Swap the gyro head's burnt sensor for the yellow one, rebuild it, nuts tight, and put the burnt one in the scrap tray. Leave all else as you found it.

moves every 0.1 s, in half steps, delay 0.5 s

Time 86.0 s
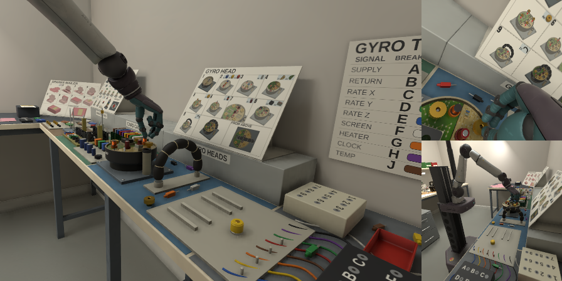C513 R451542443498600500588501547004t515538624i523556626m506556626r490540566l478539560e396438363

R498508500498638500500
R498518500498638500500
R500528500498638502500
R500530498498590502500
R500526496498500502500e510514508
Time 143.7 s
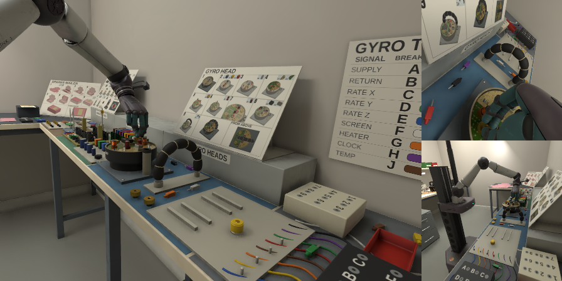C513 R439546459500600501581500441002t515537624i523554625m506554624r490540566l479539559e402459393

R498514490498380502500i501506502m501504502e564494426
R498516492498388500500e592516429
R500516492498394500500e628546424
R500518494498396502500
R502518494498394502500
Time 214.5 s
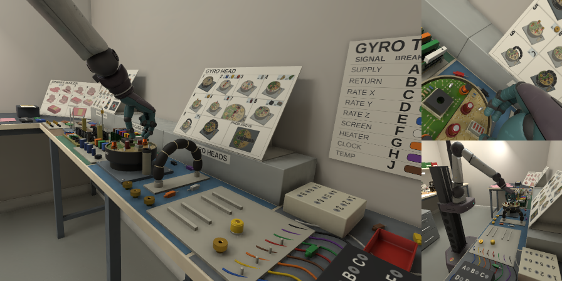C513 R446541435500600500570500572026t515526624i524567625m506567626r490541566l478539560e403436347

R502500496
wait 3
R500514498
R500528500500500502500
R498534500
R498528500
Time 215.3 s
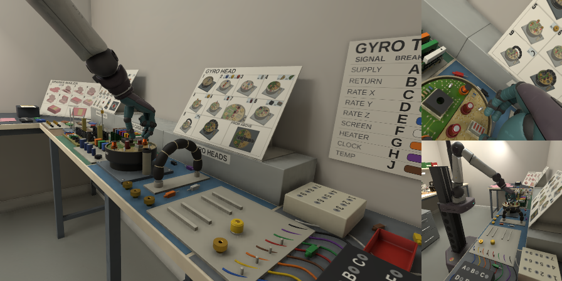C513 R446541435500600500570500571026t515526624i524567625m506567626r490541566l478539560e403436347

R498524498
R498522498
hold
R500506498
hold
Rt500504500i500496500m500494499
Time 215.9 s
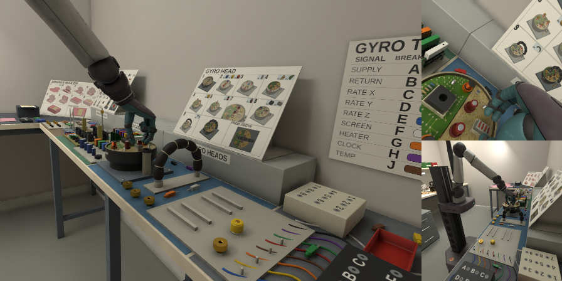C513 R446546435499600500570500571026t515526624i524567625m506567626r490541566l478539560e405438350

hold
Rt500504500i500496500m500495500
Rt500503500i500496500m500496500
Rt500503500i500496500m500496500
Rt500503500i500496500m500495500
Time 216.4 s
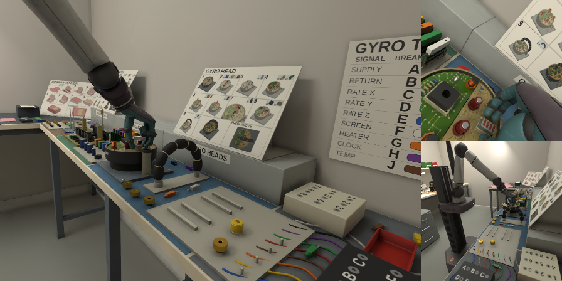C513 R446550435499600500570500571026t515526624i524567625m506567626r490541566l478539560e405438352

Rt500499500i500495500m500501500
Rt500502499i500499499m500499499
Rt501507498i499499499m500497498r500500499l501501499
Rt501509498i499499499r500500497l501500497
Rt500507498l501500497
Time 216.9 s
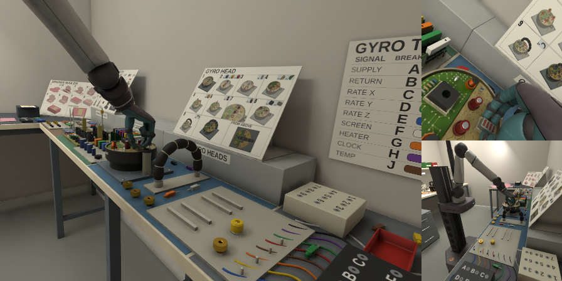C513 R446550435500600500570500571014t515531624i524561625m506560625r490541566l478539560e405438352

Rr500500497
Ri500497499r500500497l500501498
Rt500507498m500497499
Rr500500497l500501498
hold
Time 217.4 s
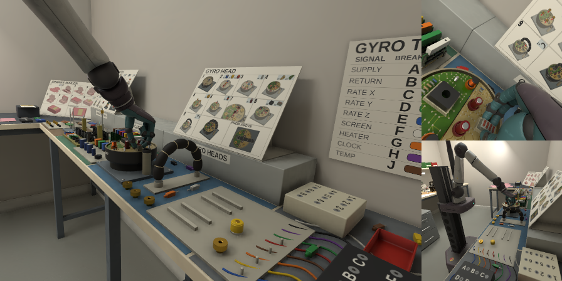C513 R446549435500600500570500571012t515532624i523559625m506558625r490541565l479539558e405438352

hold
R500492498r500501498l500501498
R500486498
R500478498
R498476498t501508498i499497499m499496498r499501499
R498476498t501509498i499496499m499495498
R498478498
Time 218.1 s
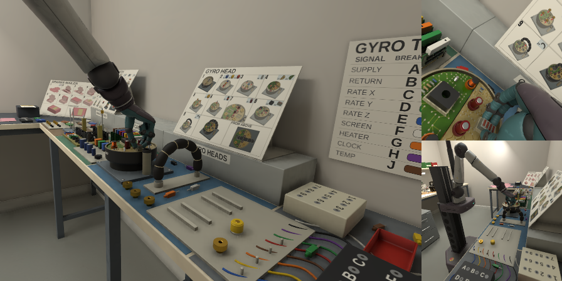C513 R446549435500600500570500571011t515533624i524559625m507558624r490541559l479540554e405438352

Rr500501499l500501499
R500492498
Rt501510497i499495498m500494498r500501499
hold
hold
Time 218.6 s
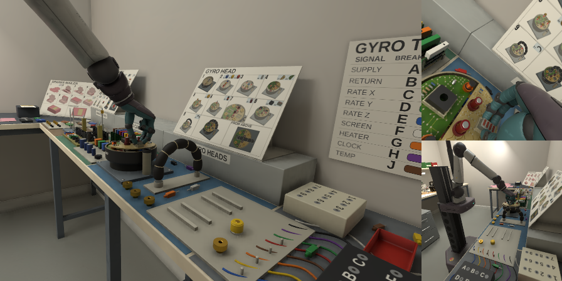C513 R446546436500600500570500571010t515533624i524559625m506558625r490542557l478541552e404437350

R504466490500504500500
R511434478500510500500
R532410447500530500500
R552414414500552500500
R571438386500572500500
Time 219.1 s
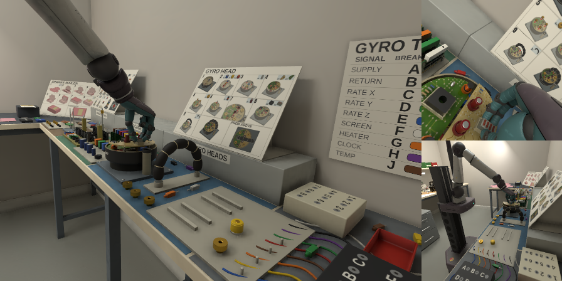C513 R446544436500600500570500571010t515533624i523559625m506558625r490543556l478542551e404437349

R578464372500582500500
R584486363500586500500
R586494359500586500500
R588500357498588500500e512502496
R588506359498588500500
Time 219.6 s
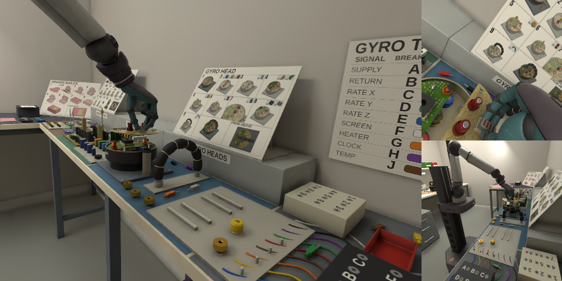C513 R451532428500600500580500560010t515533624i523559625m506558625r490543556l478542551e396434342

R584530367498584498500
R578560376498576498500
R569590388498568498500
R561610398498562498500
R553616412500554498500
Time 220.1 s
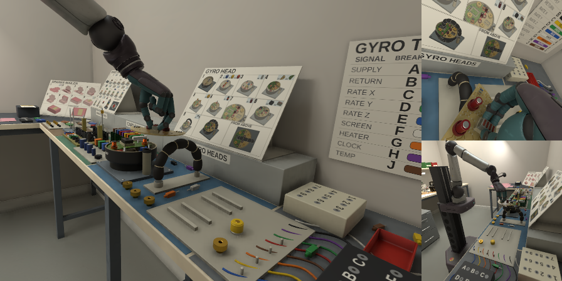C513 R469527399499600501600501501010t515533624i523559625m506558625r490543556l478542551e389432339

R544616427500546498500t500510497i500496499r500500499e601546527
R529600451500530500500
R513582474
R502554492
R498534498
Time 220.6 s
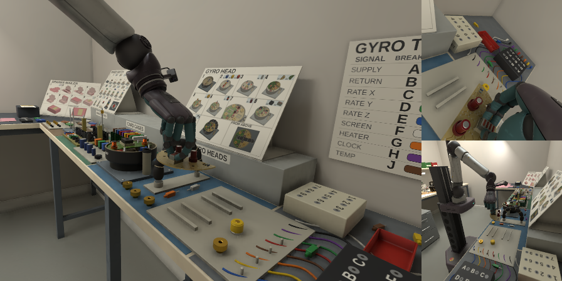C513 R485540373500600500585500447010t515533624i523559625m506558625r490543556l478542551e403436342

hold
R498506500500500498500
hold
R498500500
hold
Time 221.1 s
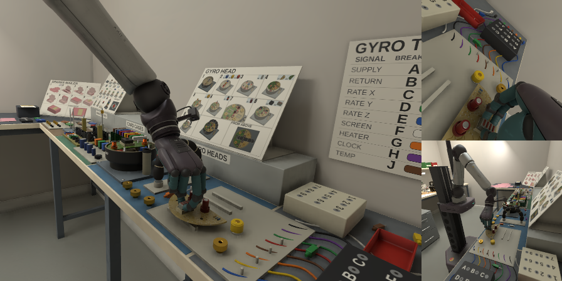C513 R491561364499600500572501430010t515533624i524559625m506558625r490543556l478542551e420444347

Rt500507498i499497499m500495498
Rt500503500i500499500m500498500
Rt500499500i500501500m500501500
Rt500497500i500503500m500504500
Rt500495500i500505500m500506500
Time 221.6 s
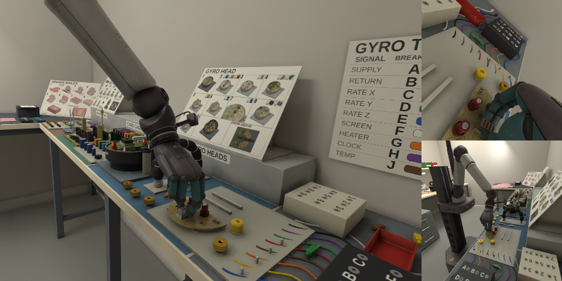C513 R491563364500600500572500430011t515532624i524559625m507558625r490543556l478542551e421445348

Rt500493500i500507500m500508500r500498504l501498503
Rt500496500r500499504l500499503
Rr500498507l501498505
Rl500499503
Rr500500503l500500503
Rr500500502l500500502
Rr500500502
Rr500500502
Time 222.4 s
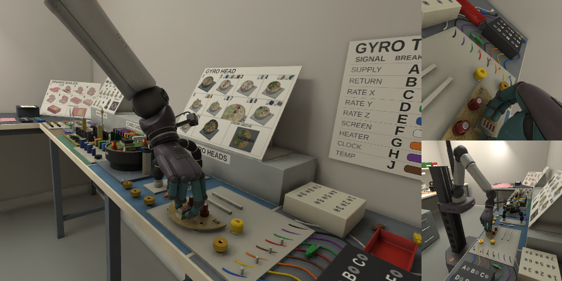C513 R491563364500600500572500430026t515526624i524567625m507567625r490541560l478541554e421445348

Rl501500501
R500494500r500500501
R498468500
R492438508500496500500t500494500i500506500m500506500l500499501
R475412533500474500500
R456404561500446500500
R438402586500426500500
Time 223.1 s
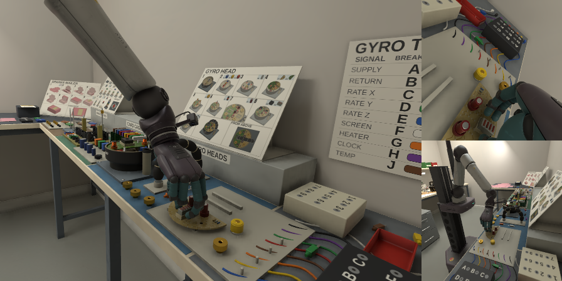C513 R491563364500600500572500430026t515526624i524567625m507567625r490541566l479540559e421445348

R431406596500418500500
R427412602500414502500
R425422606500412502500
R421444612500404500500
R415466619500398500500
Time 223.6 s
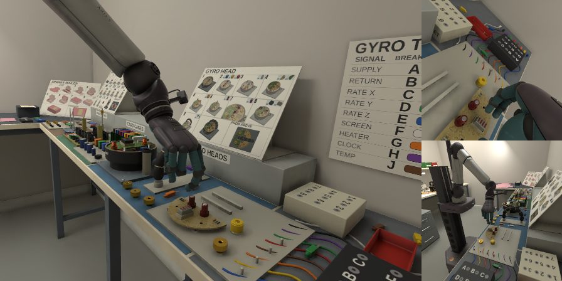C513 R487549371500600500584500445038t515520624i524573625m507573625r490540566l479539560e411439345

R414486623500394500500e487498482
R414496625502398502500
R414506625502420502500
R416514627502446502500
R414522627502472502500
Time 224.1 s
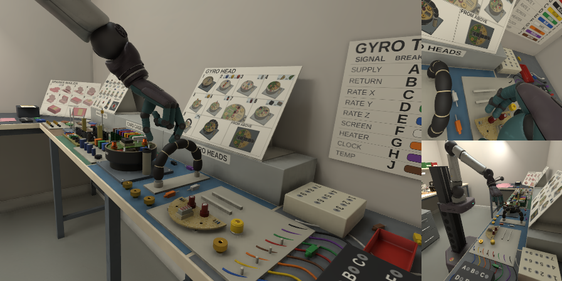C513 R470532394500600499600500510038t515520624i524573625m507573625r490540566l479539560e390432338

R414524627
R412524625
R415524621
R431530600
R448534574e524524565
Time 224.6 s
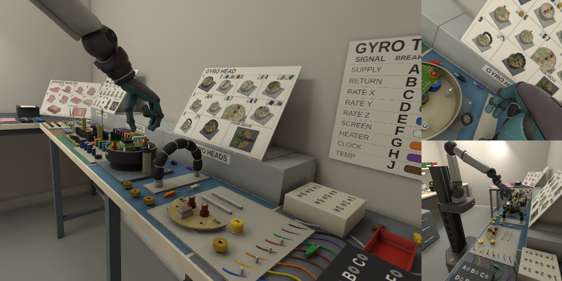C513 R452532422500600499576500565038t515520624i524573625m507573625r490540566l479539560e392432337

R469526539502500498500
R486512516
hold
R500500498
hold
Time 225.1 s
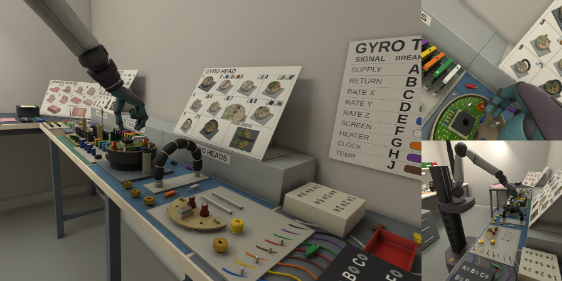C513 R434538447499600499574501567038t515520624i524573625m507573625r490540566l479539560e400436353

R500502496
R500514496
R500528496
R500534498
R502530498
R500524498
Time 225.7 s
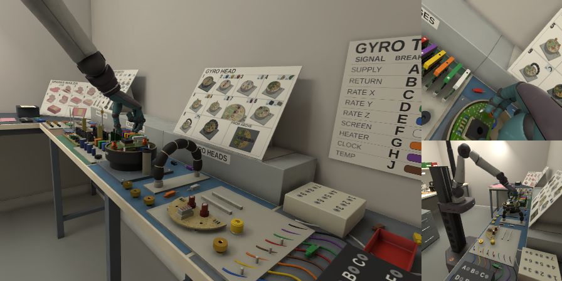C513 R432541451500600500574500567038t515520624i524573625m507573625r490540566l479539560e401438359

R500522496
R500514498
hold
hold
Rt500505500i500496500m500495500
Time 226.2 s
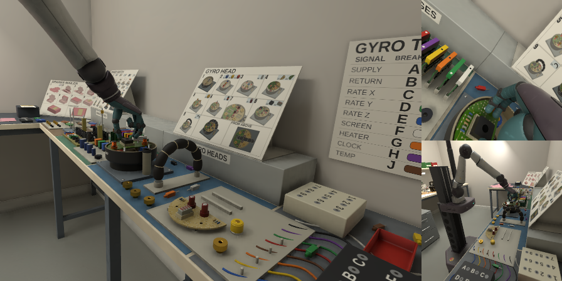C513 R432546451500600500574500568038t515520624i524573625m507573625r490540566l479539560e402440361

hold
Rt500505500i500496500m500495500
Rt500499500i500496500m500495500
Ri500496500m500495500
Ri500495500m499500500
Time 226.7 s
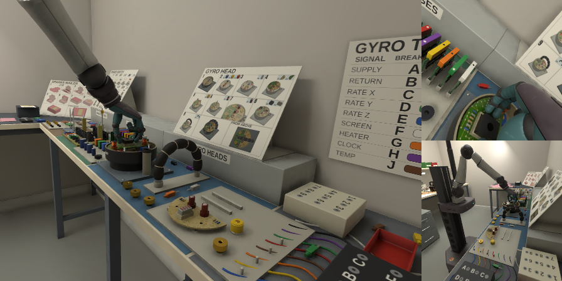C513 R432550451500600500574500568038t515520624i524573625m507573625r490540566l479539560e403440363

R500500496t500502500i499500500m500499500
Rt501507499i499499499m500498499r500500499l500500499
Rt501509499i499498499m500496499r500500497l501501498
Rl501500497
Rt500507499i500497500m500495499r500500497l501500497
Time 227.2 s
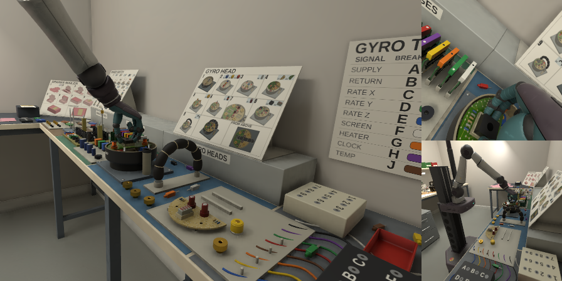C513 R432549451500600500574500568030t515522624i524567625m507566626r490540566l479539560e403440363

Rt500508498i500496499m500494498r500500497
Rt500509498i500495499r500500497l500500498
R500500498500500502500t500511498m499494498r500500497l500501498
hold
Rt500512497i499495499m499493498r500501497l500501498
hold
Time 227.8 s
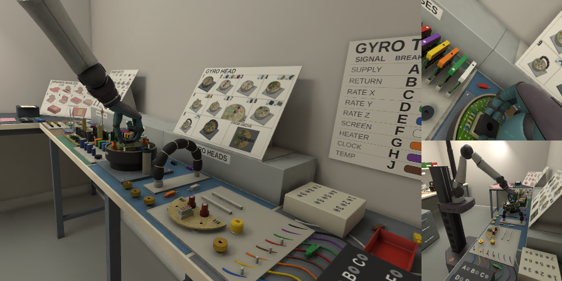C513 R432549451500600500574500568027t515524624i523566625m507566625r490540563l479539556e403440363

hold
R500494496m500493498r500501498l500501498
R500488496
R500482496
R500476498r499501499
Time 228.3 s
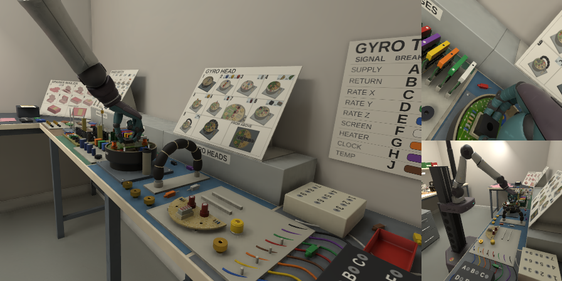C513 R432549451500600500574500568026t515525624i524565625m506565625r490541559l479540553e403440363

R500476498
R500478498
R500484498
hold
hold
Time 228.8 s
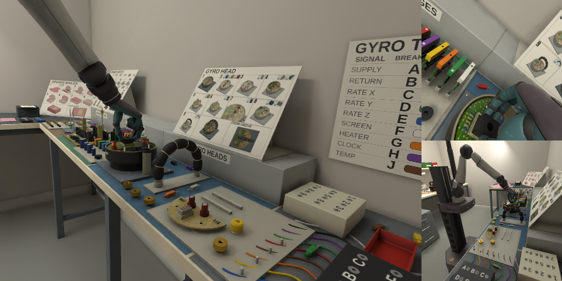C513 R432548451500600500574500567025t515525624i523565625m506565626r490542556l478541551e403440362

hold
R500484498
R500470498
R500472496
hold
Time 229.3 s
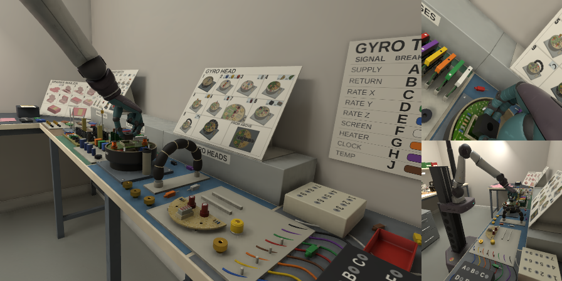C513 R432544451500600500574500567025t515525624i523565625m506565626r490542556l478541551e402439360

R498498496
hold
hold
hold
R500508498498500494500
R500518500496500490500
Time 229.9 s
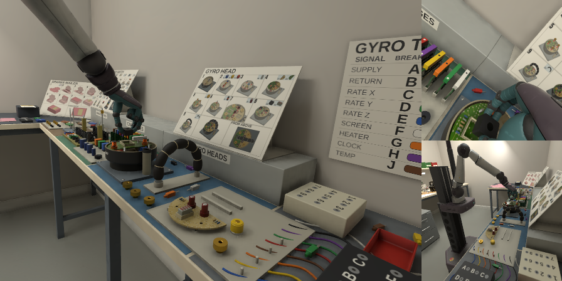C513 R432540451500600500574500567025t515525624i523565625m506565626r490542556l478541551e401438358

R498528502494500486500
R498528502494500488500
R500518500496500490500
R500508498
hold
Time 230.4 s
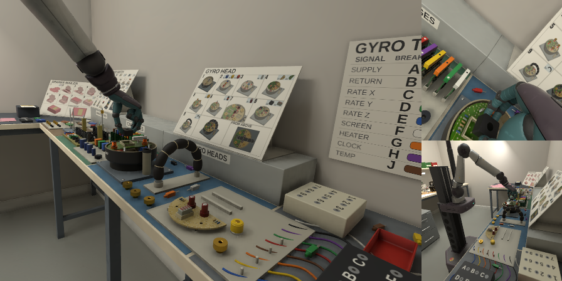C513 R432541451501600499574500568025t515525624i523565625m506565626r490542556l478541551e401438358

hold
hold
R500504498502498500500
R500508498
R500512498
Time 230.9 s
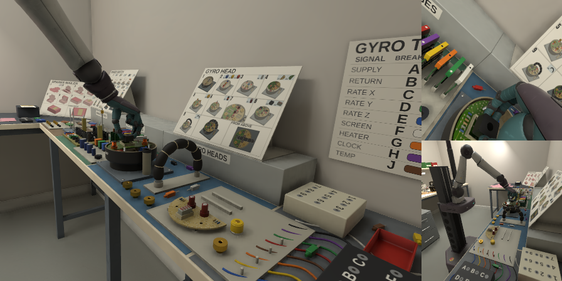C513 R432546451508600496574497568025t515525624i523565625m506565626r490542556l478541551e400440364

R500512498
R500512496
R500510496
R500506496
hold
hold
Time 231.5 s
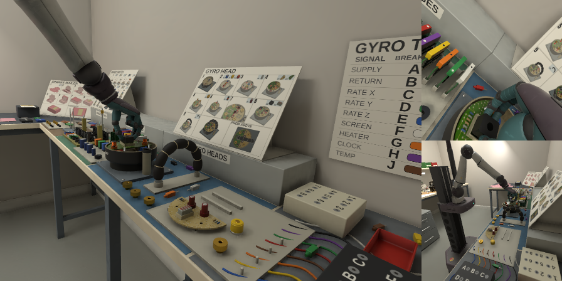C513 R432547451508600496573496568025t515525624i523565625m506565626r490542556l478541551e400440364

R500504498t500514497i500494499m500491497r500501500
R500506498t501525493i499489497m499486494r500500501l500500501
R500510498t502534488i498484495m499482492
R500512496t503534487m499482491
R500514496t504535487m500481491r500501499l501500499
R500516496i498484495
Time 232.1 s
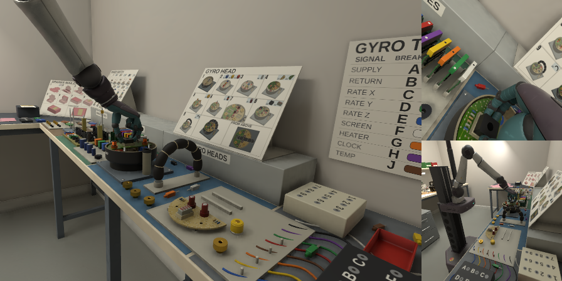C513 R432549451509600496573496568025t515525624i523565625m506565626r490542556l478541551e400440365

hold
hold
Rt504535486i497484494m499482492
R500516496
hold
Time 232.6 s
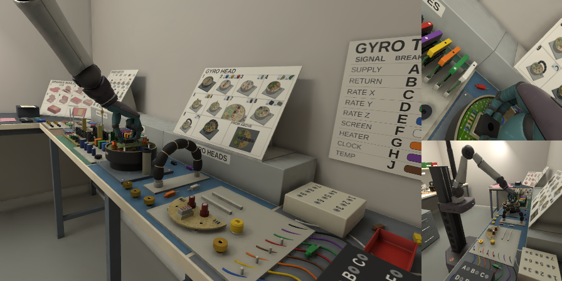C513 R432549452509600497573496568024t514525624i524564625m506565625r490543556l478541551e400441366

hold
R500512496
R500508496
R500502496
R500500498t503527491i499487496m499486494
R500500498t501509498i500495499m499495498
Rt500499500i500501500m500501500
R500500496t500497500i499503500m500503500
Rt500496500i499505500m500505500
